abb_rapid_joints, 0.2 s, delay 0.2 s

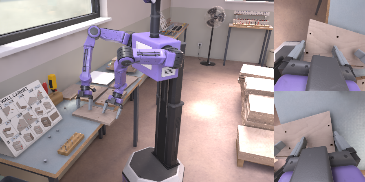R joints 110 27 19 101 12 -2 -66, 507 -173 832, 26 39 -88, 58 -79 -17, 94. L joints 101 -12 42 107 44 71 -29, 379 -4 830, 45 14 -88, 59 -79 17, 94. Torso joints 829. Base. Camera 938 1311 1663, -45 -79 -42, -87 50 1
T_ROB_R: MoveAbsJ [109.8,26.5,19.1,100.9,12.1,-2.0,-65.5], vmax, fine, tool0;
T_ROB_R: g_MoveTo 94.0;
T_ROB_L: MoveAbsJ [101.3,-12.1,41.7,106.9,43.7,71.3,-29.4], vmax, fine, tool0;
T_ROB_L: g_MoveTo 94.0;
Set_torso [829.3];
Set_base [0.0,0.0,0.0];

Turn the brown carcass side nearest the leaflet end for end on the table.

T_ROB_R: MoveAbsJ [109.4,27.7,19.7,100.2,12.6,-5.5,-64.9], vmax, fine, tool0;
T_ROB_L: MoveAbsJ [101.7,-11.4,41.4,108.6,40.2,71.0,-26.0], vmax, fine, tool0;
T_ROB_L: g_MoveTo 93.6;
